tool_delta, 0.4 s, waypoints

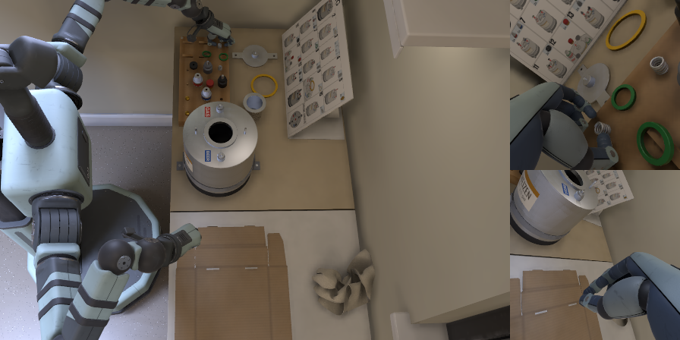R -60 1216 331, 0 100 0, 74 0 68, 0, tips 13 37 104, 14 46 105, 5 37 57, -8 35 50. L 12 1459 1099, 0 100 -1, -100 0 -2, 14, tips 14 -21 90, 14 -57 91, 5 -36 62, -8 -34 56. Base. Camera 2264, 8 91 40, 100 -9 0

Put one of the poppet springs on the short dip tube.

R500500500500500500501t500502499i500497499m500500500r500500500 L499501509500500500501t500500500i499500500m500500500r500500501 B500500500
